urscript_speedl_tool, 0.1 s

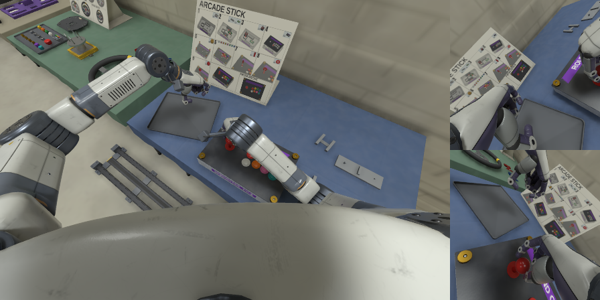R 18 535 330, -1 100 -1, -12 1 99, 7, tips -4 32 124, 34 64 126, 6 45 69, -10 41 62, -21 41 56. L -111 484 488, -1 100 0, -80 -1 -60, 28, tips 16 -17 107, 16 -77 108, 7 -43 74, -10 -40 66, -21 -39 59. Base. Head -3 62. Camera 647, 0 88 47, 100 0 0

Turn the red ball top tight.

speedl(in_tool([0.000, 0.000, 0.000, 0.00, 0.00, 0.00]), a=5) # right
rq_move(255) # right
set_thumb([0.027, -0.013, 0.000]) # right
set_index([0.000, 0.000, 0.000]) # right
set_middle([0.000, 0.000, 0.000]) # right
set_ring([0.000, 0.000, 0.000]) # right
set_little([0.000, 0.000, 0.000]) # right
speedl(in_tool([0.000, 0.000, 0.000, 0.00, 0.00, 0.00]), a=5) # left
rq_move(180) # left
set_thumb([0.000, 0.000, 0.000]) # left
set_index([0.000, 0.000, 0.000]) # left
set_middle([0.000, 0.000, 0.000]) # left
set_ring([0.000, 0.000, 0.000]) # left
set_little([0.000, 0.000, 0.000]) # left
set_base([0.000, 0.000, 0.00])
set_head([0.00, 0.00])
